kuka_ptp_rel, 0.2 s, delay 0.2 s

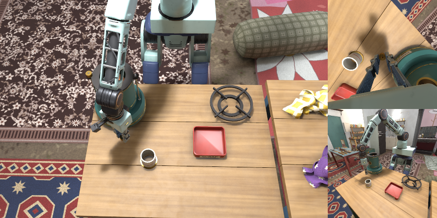R joints 25 52 5 91 -8 38 19, 535 -199 82, -1 0 -100, -57 -82 1, 22. Torso joints 388. Base. Camera 1042 11 1134, -51 -4 -86, -4 100 -3

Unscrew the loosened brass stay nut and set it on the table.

PTP_REL {A1 -0.28, A2 2.03, A3 -0.26, A4 -0.88, A5 -0.04, A6 -1.17, A7 0.11}
GRIP(0.0)
